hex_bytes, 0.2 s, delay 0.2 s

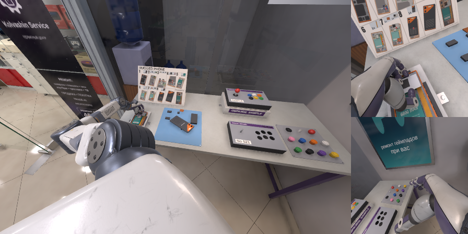R 475 255 65, 18 57 80, 98 -7 -18, 96, tips 15 -12 123, 21 106 124, 4 106 125, -13 107 122, -28 104 102. L -254 637 642, 33 94 -8, -16 -3 -99, 19, tips 17 -24 106, 17 -70 108, 7 -45 65, -10 -42 57, -22 -41 52. Base. Head 57 46. Camera 671, 0 72 69, 100 0 0

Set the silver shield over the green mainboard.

8008008008008008000008008008008008008008008008008008008008008008007EF7FA82E7EE8247F5F71800800800800800800800800800800800800800800800800800800800800
